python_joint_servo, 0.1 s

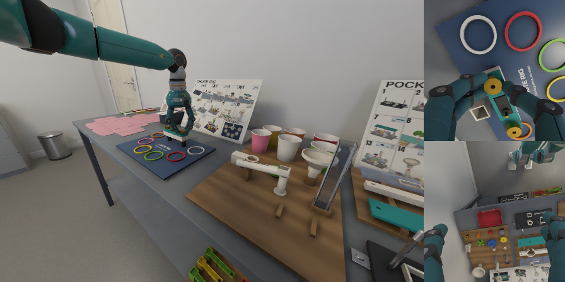R joints 99 103 -55 124 124 -106 -39, 285 -332 370, 0 0 -100, 0 100 0, 126, tips 0 -75 146, 12 74 147, -12 74 147. L joints 51 81 -47 77 -91 82 169, 456 529 87, 0 0 -100, -95 31 0, 19, tips 0 19 146, 12 -17 148, -12 -18 147. Torso joints 481. Base. Head 46 24. Camera 173 66 270, 64 66 -41, 72 -70 0
right.servo_j([1.723, 1.805, -0.953, 2.170, 2.170, -1.856, -0.679])
right.gripper.move(0.126)
right.move_thumb(0.000, -0.075, 0.146)
right.move_index(0.012, 0.074, 0.147)
right.move_middle(-0.012, 0.074, 0.147)
left.servo_j([0.883, 1.419, -0.817, 1.345, -1.595, 1.433, 2.950])
left.gripper.move(0.019)
left.move_thumb(0.000, 0.019, 0.146)
left.move_index(0.012, -0.017, 0.148)
left.move_middle(-0.012, -0.018, 0.147)
torso.move(0.481)
base.move(0.000, 0.000, 0.000)
head.move(0.800, 0.419)

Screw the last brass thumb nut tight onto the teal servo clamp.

left.gripper.move(0.003)
left.move_thumb(0.000, 0.009, 0.142)
left.move_index(0.012, -0.009, 0.144)
left.move_middle(-0.012, -0.010, 0.144)
